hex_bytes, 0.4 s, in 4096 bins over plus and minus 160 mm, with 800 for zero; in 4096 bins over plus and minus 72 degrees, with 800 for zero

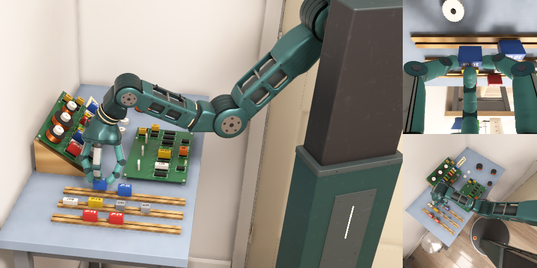R -191 891 1221, -3 93 -37, 83 -19 -53, 18, tips 0 -25 153, 22 13 152, 1 -1 141. Base. Camera 949, 4 52 85, 100 -7 0

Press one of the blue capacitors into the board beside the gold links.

7D8814796800800800FFF80089379475579E7628BE78F759800800800
